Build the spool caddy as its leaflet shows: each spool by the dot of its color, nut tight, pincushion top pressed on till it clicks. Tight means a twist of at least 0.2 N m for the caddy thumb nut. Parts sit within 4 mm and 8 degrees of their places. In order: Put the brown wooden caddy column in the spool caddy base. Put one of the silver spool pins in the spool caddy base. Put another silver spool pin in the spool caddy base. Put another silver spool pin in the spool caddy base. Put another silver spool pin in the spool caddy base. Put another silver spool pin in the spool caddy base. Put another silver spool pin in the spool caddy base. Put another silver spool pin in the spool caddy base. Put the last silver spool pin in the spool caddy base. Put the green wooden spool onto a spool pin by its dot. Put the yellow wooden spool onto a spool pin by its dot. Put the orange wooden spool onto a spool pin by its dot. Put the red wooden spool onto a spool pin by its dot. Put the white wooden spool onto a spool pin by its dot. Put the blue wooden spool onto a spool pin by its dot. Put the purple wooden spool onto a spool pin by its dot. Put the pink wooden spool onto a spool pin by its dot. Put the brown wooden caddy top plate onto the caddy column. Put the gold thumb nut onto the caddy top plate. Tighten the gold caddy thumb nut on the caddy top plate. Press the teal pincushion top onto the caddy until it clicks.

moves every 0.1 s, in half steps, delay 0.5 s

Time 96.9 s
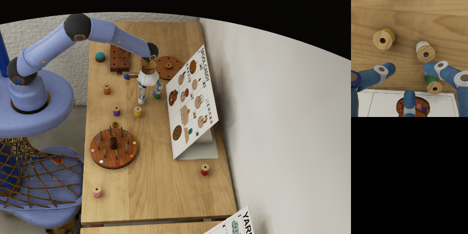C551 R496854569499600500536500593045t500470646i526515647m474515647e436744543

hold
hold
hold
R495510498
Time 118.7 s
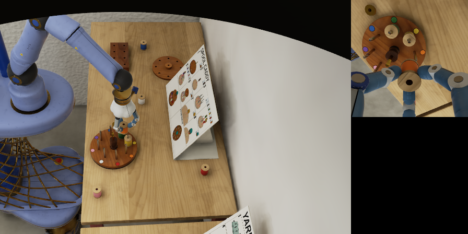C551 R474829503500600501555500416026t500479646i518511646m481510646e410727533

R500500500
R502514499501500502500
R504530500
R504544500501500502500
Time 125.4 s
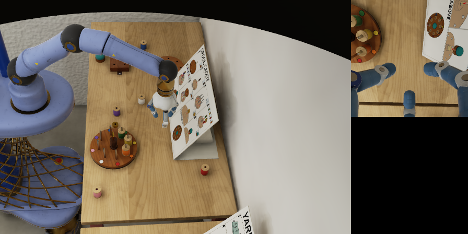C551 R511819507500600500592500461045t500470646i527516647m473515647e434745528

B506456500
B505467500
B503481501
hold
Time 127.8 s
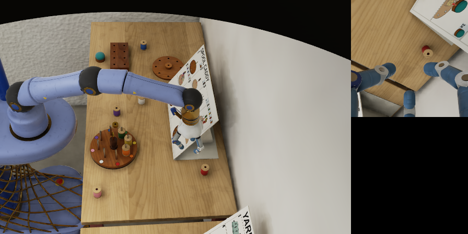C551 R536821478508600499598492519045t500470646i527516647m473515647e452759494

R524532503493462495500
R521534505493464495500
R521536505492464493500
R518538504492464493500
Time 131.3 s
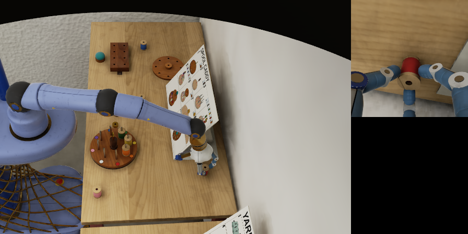C551 R556866482525597495527498596029t500478646i520511647m480511647e462785494

R417458469501476502500
R406460474500472504500
R401462483500468504500i488493494
R398460494500464504500
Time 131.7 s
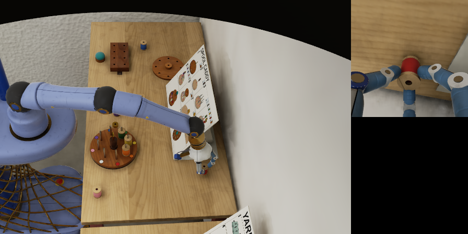C551 R554862481525597496525498597027t500478646i518510646m481511646e461781493

R397460505500462504500
R402462514500462504500
R404462520502462504500
R405462521502462504500
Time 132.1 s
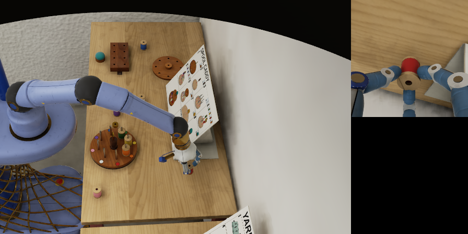C551 R536853476525597500508498600026t500479646i518510646m481510646e449761485

R407462525503464501500
R406462528503462501500
R404462527503462501500
R402462528503464501500
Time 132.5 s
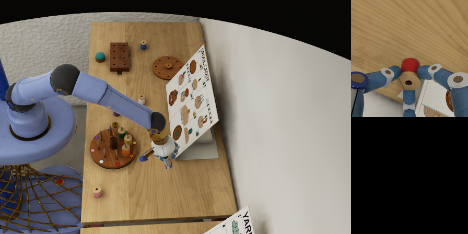C551 R518846477523597505485499599026t500479646i518510646m482510646e434744480

R404462527503468501500
R405464526503470501500
R416474525503476501500
R430482520503482501500i488492494m512493494
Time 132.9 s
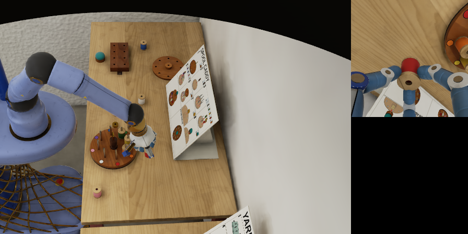C551 R495838483521597512456498590026t500479646i518510646m482510646e417733480

R453494513503490501500
R472504507
R488506504
R496502502
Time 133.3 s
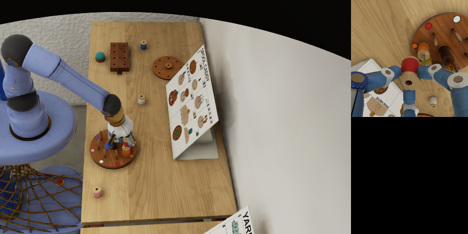C551 R475830489518597517437498578026t500479646i518510646m482510646e399724488

hold
hold
R500516500492500506500
R499534498486500512500
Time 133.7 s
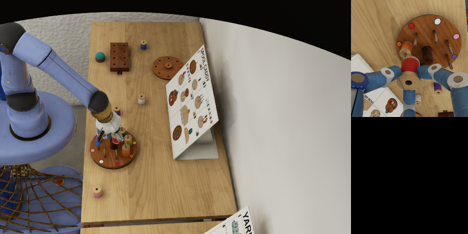C551 R466830492517597519433498574026t500478646i518510646m482510646e392720498

R501546497488500508500
R502550499495500503500
R499544503
R498534501
R500524500
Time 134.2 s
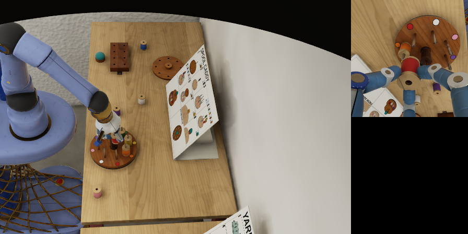C551 R465831492515597517433498574026t500478646i518510646m482510646e393721497

R500518500
R500522500
R498528501
R500538500
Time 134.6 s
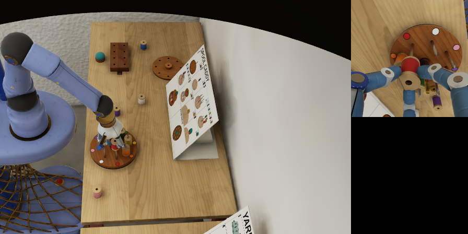C551 R465841492511599512433499574026t500478646i518510646m482510646e399723489

R500544500
R500546500t500511495i489492494m511493495
R497540499
R497530499
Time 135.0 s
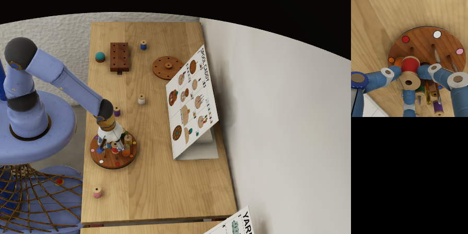C551 R465846492511599512433499574026t500478646i518510646m482510646e403725486

R498520501
R500510500
R500504500
hold
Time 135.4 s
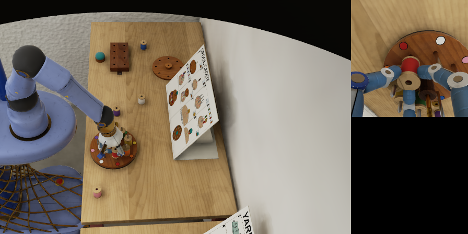C551 R465855492511599512433499574026t500479646i518510646m482510646e409729481

hold
R502500499
R502502499t500508497i491494496m508494497
R502502499t500503499i497498499m503498499
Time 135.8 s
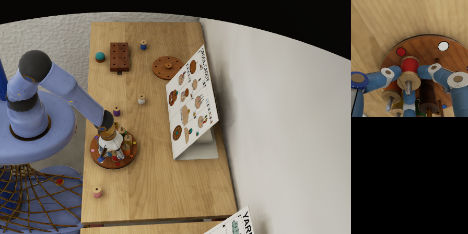C551 R465860492512599512433499574026t500479646i518510646m482510646e412731480

Rt500499500i501500500m499500500
Rt500499500i501500500m499501500
Rt500498500i502501500m499501500
Rt500498500m498501500
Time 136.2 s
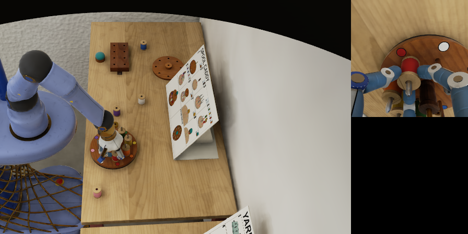C551 R465860492512599512433499574026t500479646i518510646m482510646e413731480

Rt500497500i503501500
Rt500498500i503501500m498501500
R500500500i502502500m498501500
Rt500499500m498501500
hold
Rt500499500i501501500m499501500
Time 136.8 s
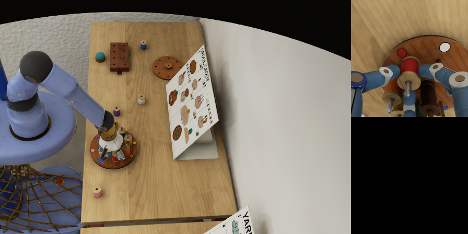C551 R466860492512599512433499574031t500476646i520511646m480511646e413731480

hold
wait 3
R500496500
R500480500
R501458502
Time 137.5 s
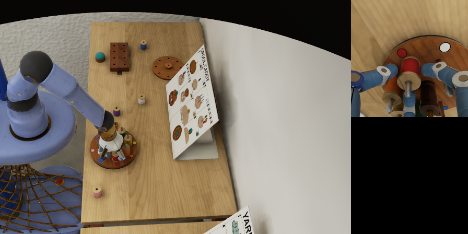C551 R466861492512599512433499574038t500473646i524513646m476513646e413731480

R505432506498502501500
R513416512499504503500t500497500i502502500m497502500
R523426524499504503500
R537448537500504504500i502501500
R552476554498506505500
R558502569498508505500
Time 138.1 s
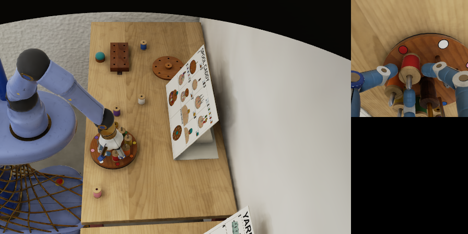C551 R466856492512599512433499574039t500473646i524514647m476514646e410729481

R554516587497508504500
R544522599497510504500
R534524606497510504500
R524524609497510504500
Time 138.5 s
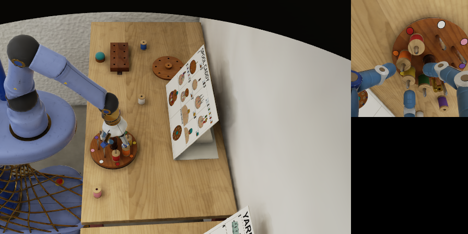C551 R470841496510599510435499576044t500470646i526515647m474515647e404725489

R516524611497510504500
R512524611497510504500
R510524612496510505500
R507524611496510505500
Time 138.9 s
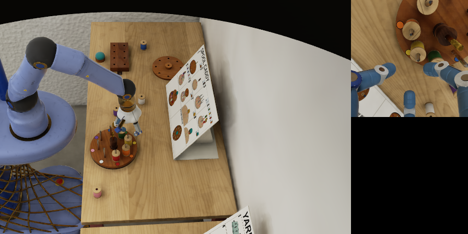C551 R481844513507600507440499580045t500470646i526515647m473515647e417729493

R507524611497510504500
R507524606499508503500
R505520594498506501500
R505518580498504501500
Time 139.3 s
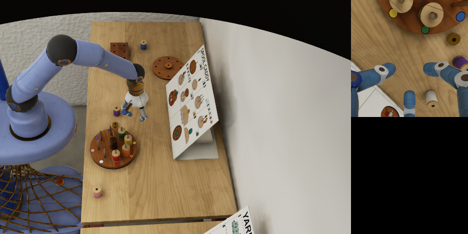C551 R486848534504600504445499584045t500470646i526515647m473515647e430734503

R505512558
R504508538502502499500
R501504520
hold
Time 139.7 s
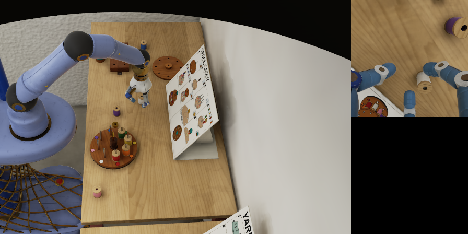C551 R488853557501600501452500588045t500470646i526515647m473515647e439742517

hold
hold
R495510496
R494522492
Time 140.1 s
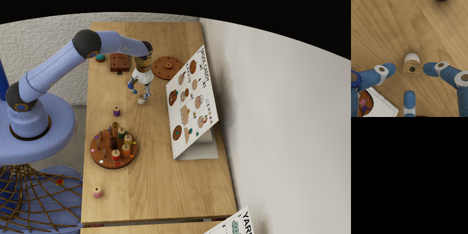C551 R489857573500600500454500589045t500470646i526515647m473515647e443747526

R495530494
R496530497t500502500i498499500m502499500
R499526498t500504500i496498500m504498500
R499518498t500504500
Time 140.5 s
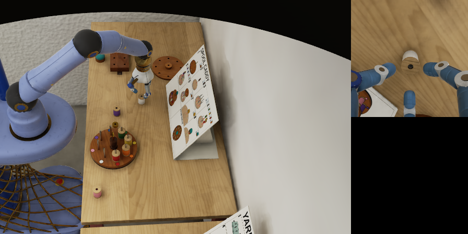C551 R489857574500600500455500589045t500470646i526515647m473515647e443748526

Rt500504500i496498500m504497500
R500502500t500504500i496497500m504497500
Rt500504500i496497500m504497500
Rt500504500i496497500m504498500
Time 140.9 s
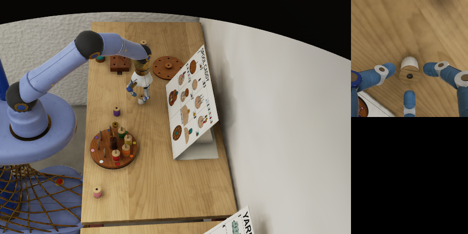C551 R488863573500600500455500589044t500470646i526515647m474515647e445749526

Rt500504500i495498500m505498500
R499498498t500501500i498499499m502499499
R497486495t500504498i493496497m507496497
R492472488t500508496i488493494m512493494
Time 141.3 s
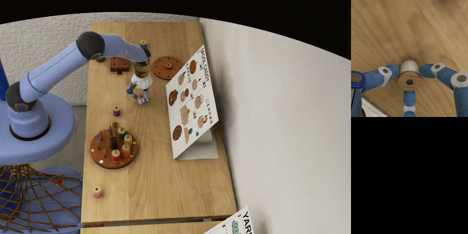C551 R488865573500600500455500589033t500476646i521512647m478512647e446750527

R479462468500502500500t500510496i486492493m514492493
R465460448500506500500t500510496
R456456431500512500500
R449456423499514503500
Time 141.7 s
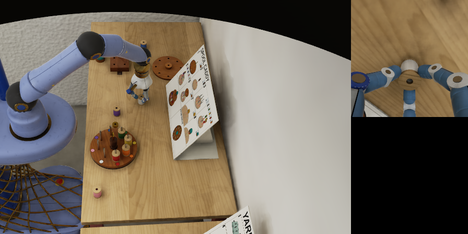C551 R488865572500600500455500589028t500478647i519511647m480511647e446750527

R446458420499514503500
R446462417499516503500
R446462416498518501500
R446462416498518501500
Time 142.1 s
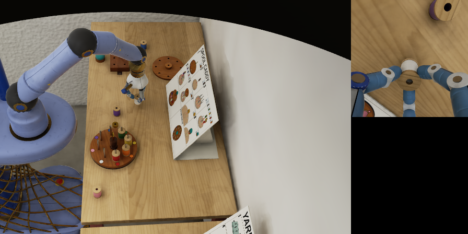C551 R483857564501600501457500590026t500479646i518510646m481510646e440743522

R445460414499518503500
R447460415499518503500
R454460414499518503500
R456460410499518503500
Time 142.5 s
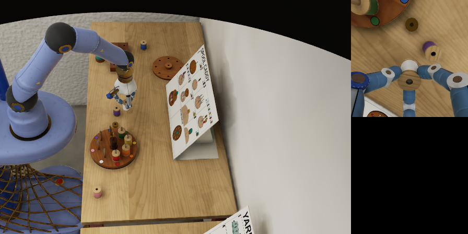C551 R471849548501600501468500595026t500479646i518510646m481510646e426731513

R465460406498516501500
R476462405498516501500
R487464405499514503500
R501468410499512503500
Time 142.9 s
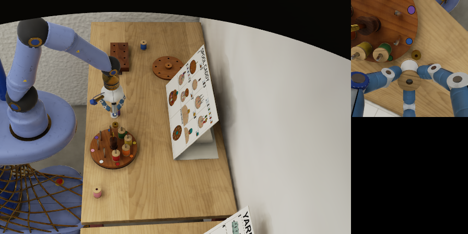C551 R460840530501600500481500598026t500479646i518510646m481510646e407722509

R506478420498510501500
R507488436498506501500
R507500456
R503510476
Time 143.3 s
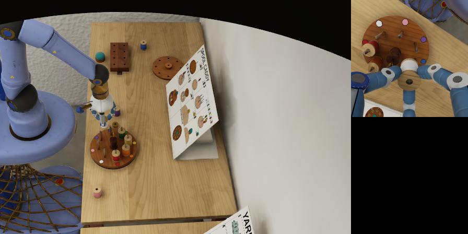C551 R453832510501600501493500600026t500479646i518510646m481510646e390719512

R502510490
hold
hold
hold
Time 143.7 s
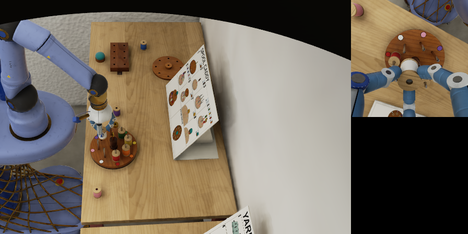C551 R453828495500600501499499600026t500479646i518510646m481510646e389719510

R500512500
R503528501
R503542501
R500550500
R498546501
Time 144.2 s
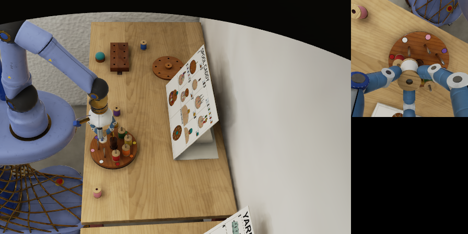C551 R454830493500600500498500600026t500479646i518510646m481510646e391719509

R498534501498500501500
R498524501
R500518500500500500500
R500522500
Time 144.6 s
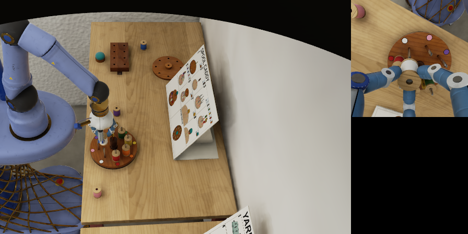C551 R454835493500600500498500600026t500479646i518510646m481510646e394720506

R500528500
R500538500
R499546498
R499546498
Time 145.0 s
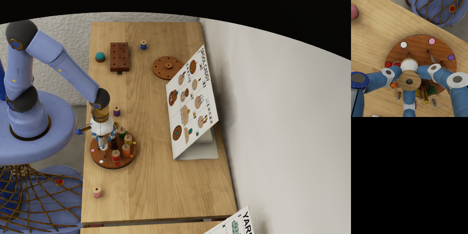C551 R454843493499600500498500600026t500479646i518510646m481510646e400721503

R498540501
R498528501
R500520500
R500510500
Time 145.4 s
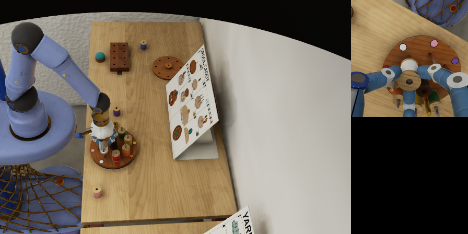C551 R454848493499600500498500600026t500479646i518510646m481510646e405723500

hold
hold
R502502499
R502504499t500507497i490494495m510495496
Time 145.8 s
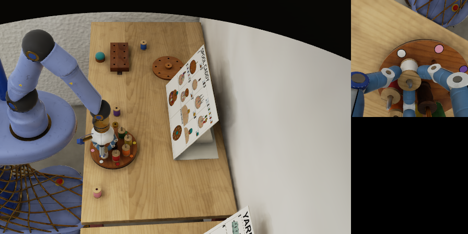C551 R454858493499600500498500600026t500479646i518510646m481510646e413726497

Rt500502499i497498499m503498499
Rt500499500i501500500m499500500
Rt500499500i501501500m499501500
Rt500498500i501501500m499501500
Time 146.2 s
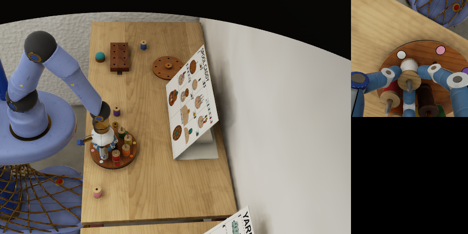C551 R454859493499600500498500600026t500479646i518510646m481510646e414726496

Rt500498500i502501500m498501500
Rt500496500i503502500m497502500
Rt500498500i503502500
Rt500498500i503502500
Rm499501500
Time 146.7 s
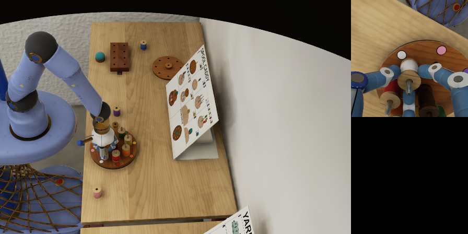C551 R454860493499600500498500600030t500477646i520511647m480511647e414727496

Rt500499500
hold
hold
hold
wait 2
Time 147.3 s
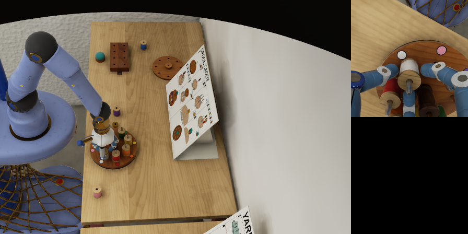C551 R454860493499600500498500600038t500473646i524513647m476513647e414727496

R500498500
R500480500
R500460500
R498434505
R497418513t500497500i502502500m498502500
R495420530m497502500
R491434547t500497500
R489460566
R488482582
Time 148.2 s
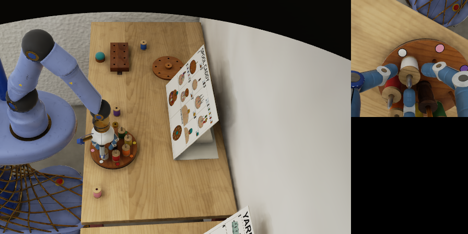C551 R454856493499600500498500600038t500473646i524514647m476513647e411725497

R502496596
R516500602
R531502603
R539504602
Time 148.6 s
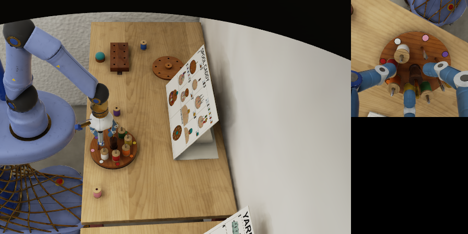C551 R453840499500600499499501600044t500470646i526515647m474515647e396720506

R547504600
R552502597504500498500e572522499
R554504596
R555504595
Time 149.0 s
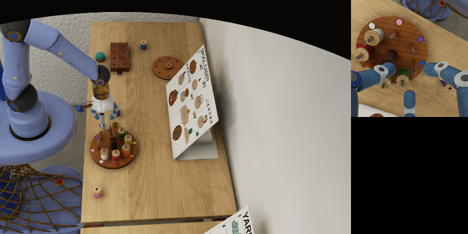C551 R453838518500600499499501600045t500469646i526515647m474515647e395720510

R555504593
R553502590
R547502579
R537502564
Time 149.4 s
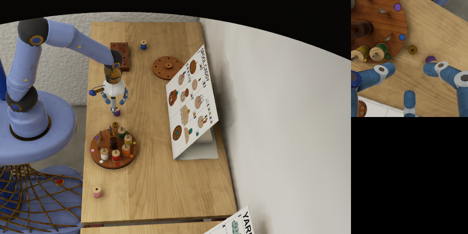C551 R463838539499600499498501600045t500469646i526515647m474515647e409723510

R529502548
R520502530
R510500515
R503500505
